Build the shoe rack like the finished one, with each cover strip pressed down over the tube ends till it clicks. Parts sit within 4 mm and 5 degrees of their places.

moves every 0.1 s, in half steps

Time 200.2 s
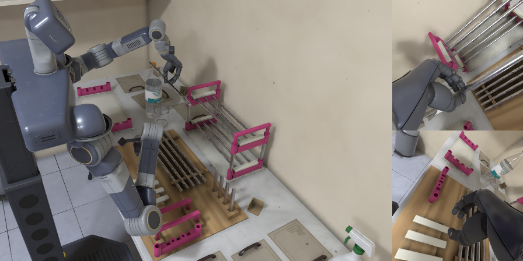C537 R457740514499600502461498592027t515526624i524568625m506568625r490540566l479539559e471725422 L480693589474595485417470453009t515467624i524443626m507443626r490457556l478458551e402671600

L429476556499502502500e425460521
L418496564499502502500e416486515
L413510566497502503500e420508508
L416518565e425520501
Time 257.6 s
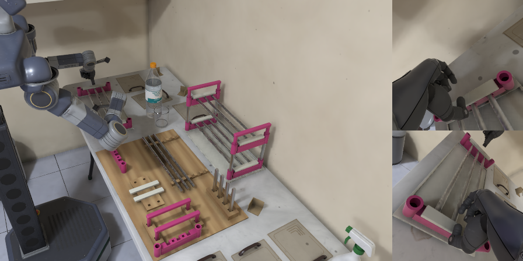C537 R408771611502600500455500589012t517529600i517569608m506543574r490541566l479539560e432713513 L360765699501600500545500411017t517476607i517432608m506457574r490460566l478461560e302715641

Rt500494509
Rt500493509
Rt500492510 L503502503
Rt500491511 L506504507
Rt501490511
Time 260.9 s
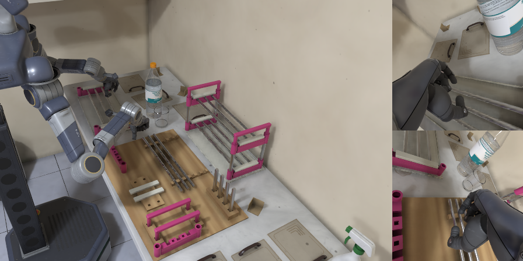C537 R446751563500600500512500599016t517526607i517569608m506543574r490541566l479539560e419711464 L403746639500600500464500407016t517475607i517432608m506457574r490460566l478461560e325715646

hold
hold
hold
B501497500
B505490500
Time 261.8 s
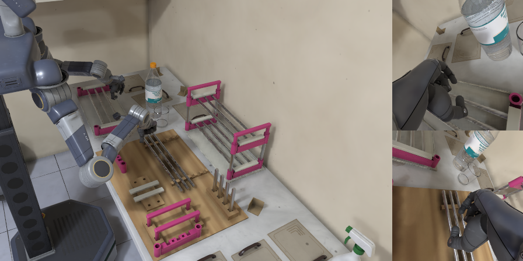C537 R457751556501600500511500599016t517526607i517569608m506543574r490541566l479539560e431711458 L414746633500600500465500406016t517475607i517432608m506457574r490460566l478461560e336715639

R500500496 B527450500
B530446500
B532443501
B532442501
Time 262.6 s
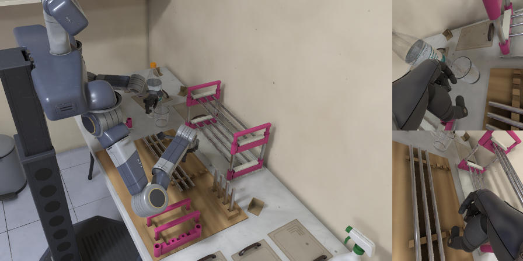C537 R501751530500600500511500599016t517526607i517569608m506543574r490541566l479539560e477711430 L459746606500600500465500406016t517475607i517432608m506457574r490460566l478461560e382715612

B522460500
B518468501
B513476501
B508485500
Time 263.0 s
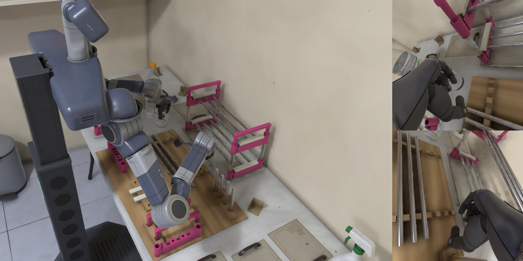C537 R519751520500600501511499599016t517526607i517569608m506543574r490541566l479539560e492711422 L476746596500600500465500406016t517475607i517432608m506457574r490460566l478461560e396715603

hold
hold
hold
hold
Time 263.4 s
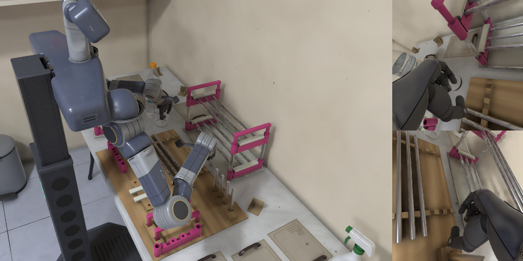C537 R519751519500600500511500599016t517526607i517569608m506543574r490541566l479539560e493711421 L476746596500600500465500406016t517475607i517432608m506457574r490460566l478461560e398715602

hold
hold
hold
hold
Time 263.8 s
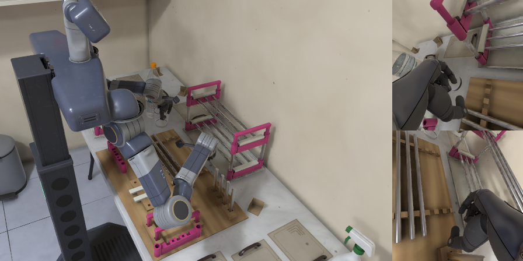C537 R520751519500600500511500599016t517526607i517569608m506543574r490541566l479539560e493711421 L477746595500600500465500406016t517475607i517432608m506457574r490460566l478461560e398715602

hold
hold
hold
Rt501497505i500504507m500500506
Rt501487514i501516516m499507525
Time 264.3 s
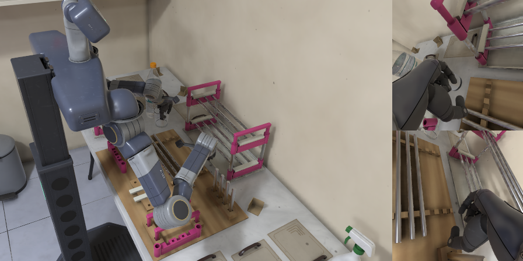C537 R520751519500600500511500599016t517526607i517569608m506543574r490541566l479539560e493711421 L477746596500600500465500406016t517475607i517432608m506457574r490460566l478461560e398715602

Rt500473517i504529516m499532545
Rt500468511i504530508m501557543
Rt499476503i504516502m502550525
Rt498488499i504507499m500534506
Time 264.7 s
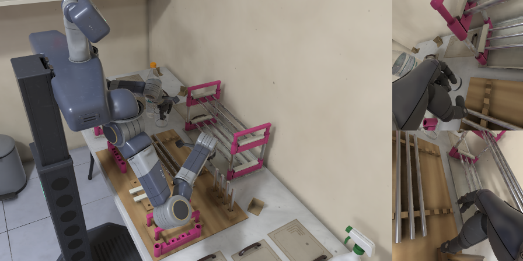C537 R520751519500600500511500599090t517493624i521604625m506592626r490541566l479539560e493711421 L477746596500600500465500406016t517475607i517432608m506457574r490460566l478461560e398715602

Rt498495499m500514500
Rm500507499
hold
R499496497t499505501i500495500m500496499 L500496496
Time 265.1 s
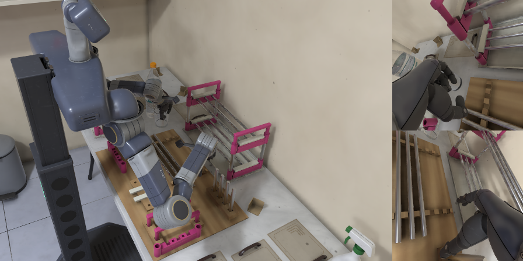C537 R520751519500600500511500599096t516488623i524604625m506606625r490541566l479539560e493711421 L477746596500600500465500406016t517475607i517432608m506457574r490460566l478461560e398715602

R504486491500502500500t499511501i500488500m500488500 L507482485500506500500
R510476483500506500500t500516501i500490500m500487500 L518470471500512500500
R514470478500508500500t500513500m500487500 L532472449500520500500
R519470473500510500500t500512500i500492499m500488500 L545480430500526500500e565490501
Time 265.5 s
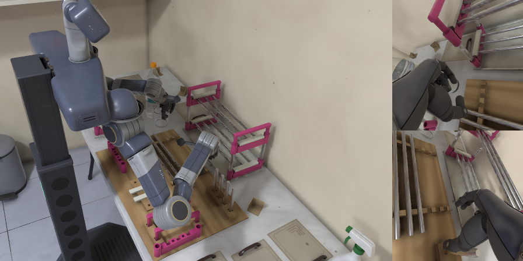C537 R521748517500600500514500599077t515501624i524592626m506594625r490541566l479539560e493710419 L480742591500600500460500409016t517475607i517432608m506457574r490460566l478461560e405714603

R526472463500512500500t500513500i500489500m500488500 L551484422500530500500e571488499
R531472457500514500500t500514500i500489500m500488500 L553486419500532500500e571488493
R532474455500516500500i500488500m500489500 L553486419500532500500e571488489
R532474455500516500500t500501500i500498500m500499500 L553486419501532498500e571486484
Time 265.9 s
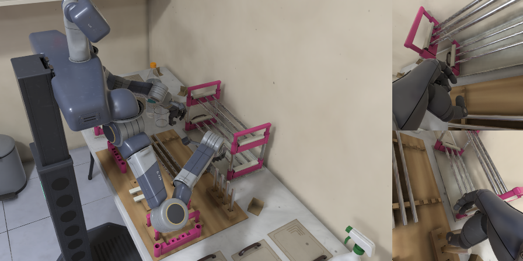C537 R528741508500600501525499597045t515518624i524579626m506577625r490541566l479539560e491707414 L493739572499600500437500422016t517475607i517432608m506457574r490460566l478461560e421711601

R532474453500516500500t501508499i500495499m500496499r500500498l500500498 L552486420499532497500e567484483
R534474454500516500500t500499500i500499500m500499500r500499500l501500500 L552486420498530499500e566482480
R534482454500516500500t500506499i500494499m500495499r500500499l500500499 L550486424500530500500e564480476
R533490451500518500500t499499500i500498500m500498500r500500501l500500501 L546488429498528499500e555480477
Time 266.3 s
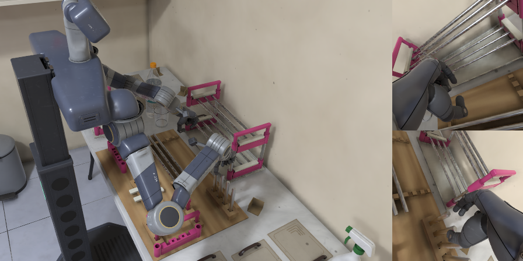C537 R536736498500600501536499593039t515521624i524575625m506574625r490540565l479539559e488705409 L505736555500600501421500439016t517475607i517432608m506457574r490460566l478461560e436707596

R534494450500518500500t500507499i500497500m500498500l500500499 L534490445498522499500
R535496452498516499500t500499501i500501501m500501501l500500501 L522492462499516497500
R534498454498516499500t500498501m500501501 L508496482
R531500457500516500500
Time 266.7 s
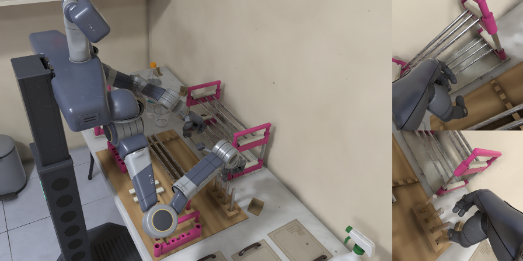C537 R544735487500600500548500588036t515522624i524574626m506573625r490540566l478539560e484704407 L510734545500600500414500449016t517475607i517432608m506457574r490460566l478461560e442705593

R525508465500514500500t500498500 L499498502500500500500
R519512473500510500500i500499500e494500495
R514516480498508499500e494500495
R509516484
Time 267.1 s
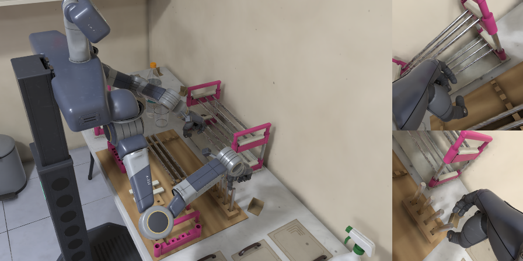C537 R549738480500600500555500583038t515520624i524573626m506574625r490540566l478539560e482705405 L511734546500600500414500449016t517475607i517432608m506457574r490460566l478461560e443705593

R503510493500502500500
hold
hold
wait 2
L496498500
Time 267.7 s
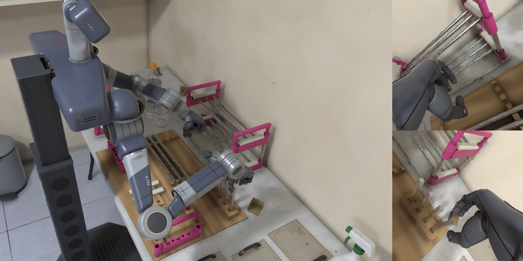C537 R550740479500600500556500583038t515520624i524573626m506574625r490540566l478539560e481705405 L511734546500600500414500449016t517475607i517432608m506457574r490460566l478461560e443705593

R497496501 L494498499
L493498501
hold
hold
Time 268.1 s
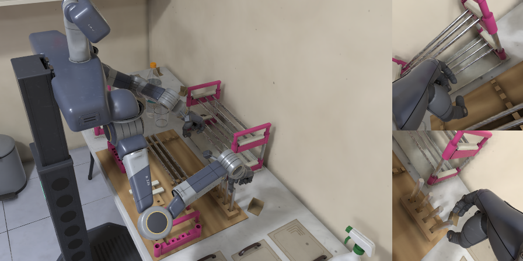C537 R550739479500600500556500583038t515520624i524573626m506574625r490540566l478539560e482705405 L510734546500600500414500449016t517475607i517432608m506457574r490460566l478461560e442705593

hold
Li500499502m500500501
R496498500 Lt501505507i500492510m499499510
Lt502518516i501479516m498490531
Lt499530516i503469513m499462546
Lt500530509i506473506m500447540
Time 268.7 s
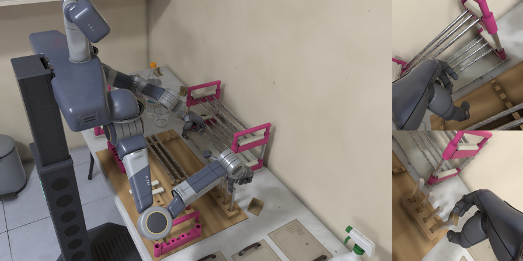C537 R550739479500600500556500583038t515520624i524573626m506574625r490540566l478539560e481705405 L510734546500600500414500449036t518485619i517416622m505453596r490460566l478461560e442705593

Lt498521501i506485500m502454520
Lt498510499i504495499m502471503
Lm501486499
Lm500492499
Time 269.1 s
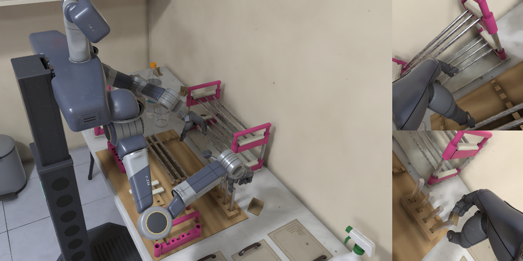C537 R550739479500600500556500583038t515520624i524573626m506574625r490540566l478539560e481705405 L510734546500600500414500449096t515512623i523398626m506397625r490460566l478461560e442705593

hold
R497506501t500508500i500491500m500492500 Lt500493501i500505500m500509500
R497522503t500512500i500487500m500488500 Lt500489501i500509499m500512500
R497546503t500512500i500486500m500487500 Lt500485501i501507499m500512500
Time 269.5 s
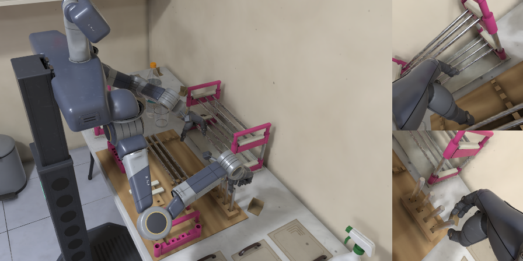C537 R550742479500600500556500583025t515526625i524566626m506567626r490540566l478539560e481706406 L510734546500600500414500449088t515506624i523405627m506402625r490460566l478461560e442705593

R497570501t500511500i500493500 Lt500487500i501504498m500512500
R498580499t500503500i500495500m500494500e480528515 Lt500488500i500507499m500512500
R497570501t500502500e485522513 Lt500487500i500512500m500512500
R497550501t500503498i499495498m500498498l501500499e490516513 Lt500487500i500512500m500512500
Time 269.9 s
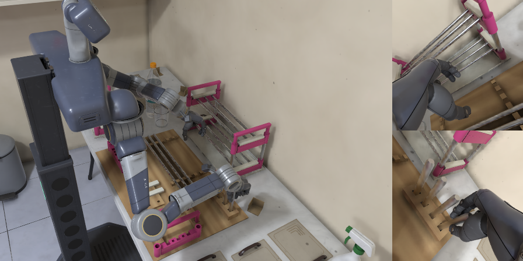C537 R550757479500600500556500583011t515533625i524558626m506559626r490540566l478539560e477712409 L510734546500600500414500449060t515490624i524415625m506416625r490460566l478461560e442705593

R497530501t501509497i499494498m500498498r500500498l501500498e494510508 Lt500490500i500512500m500510500
R497516501t502512496i499494498m500497498r500500497l501500497 Lt500498500i500501500m500502500l501499499
R498508499 Li500502500m500502500l501500500
Rm500496499r500500497l501500497 Lt500501500i500501500
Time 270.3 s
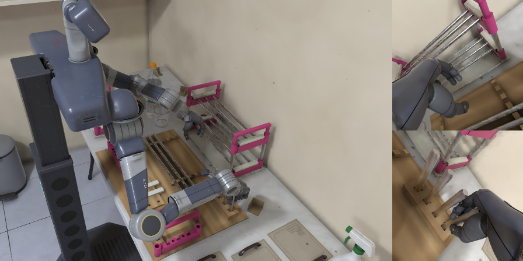C537 R550761480500600501556500583008t515535624i524556626m506559625r490540563l479539557e476713410 L510734546500600500414500449045t515483624i524422625m506424625r490460566l479461559e442705593

Rr500500497 Lt500495499i500505499m500504499r500500499l500500499
Rl500500498 L503500495t500499500i500501500m500501500r499500500l500499500
Rr499500497l500500498 L508500482t500495500i500502500m500502500l500500499
L514498474t500499500m500500501r500500501l500500501
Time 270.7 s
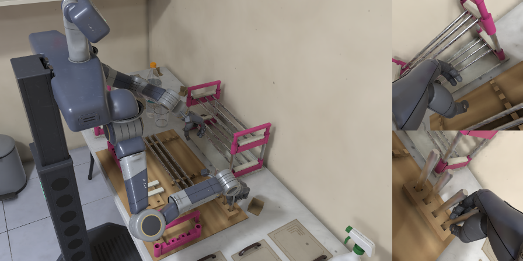C537 R550761480500600501556500583008t515535624i524556626m507559625r490540560l479539554e476713410 L511734544500600500414500449040t515480624i524425625m506426625r490460566l479461559e444705592

Rr500501497l500501498 L515498472t500497500m500501500
L517500468t500501500
L520500461e532488473
R498492499i498495498r499501499l500501499 L525500454e537484468
